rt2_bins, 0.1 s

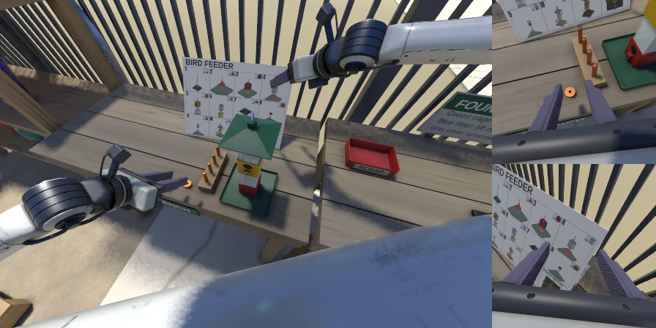R 636 -257 262, 78 12 -62, 14 -99 0, 88. L 445 132 110, 55 -41 -73, -59 -81 1, 42. Base. Head -12 54. Camera 142 -15 541, 58 -13 -81, -21 -98 0

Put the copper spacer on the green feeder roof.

0 128 128 128 128 128 128 79 128 131 119 130 130 133 171 128 128 128 128 128
